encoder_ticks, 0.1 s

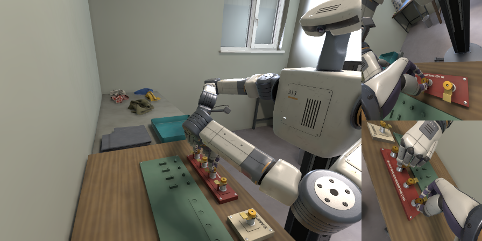R joints 62 73 -71 135 62 -57 29, 429 -203 63, 0 0 -100, 80 59 0, 6, tips 15 32 124, 15 61 126, 6 44 63, -10 42 56, -22 41 51. L joints 68 10 -68 85 102 -93 -70, 430 -62 65, 0 0 -100, 80 60 0, 6, tips 16 -32 125, 16 -61 126, 7 -44 63, -10 -42 56, -22 -42 51. Torso joints 659. Base. Camera 740 439 457, -32 -88 -35, -94 34 0
2757,2880,1242,3579,2757,1404,2374,6,15,32,124,15,61,126,6,44,63,-10,42,56,-22,41,51,2819,2167,1273,3017,3204,986,1251,6,16,-32,125,16,-61,126,7,-44,63,-10,-42,56,-22,-42,51,659,0,0,2048

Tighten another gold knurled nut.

2758,2881,1242,3576,2765,1408,2360,0,15,34,124,16,60,125,6,45,63,-10,41,56,-21,41,51,2818,2169,1274,3020,3203,989,1256,0,16,-34,124,16,-59,125,7,-45,63,-11,-43,56,-22,-42,51,659,0,0,2048
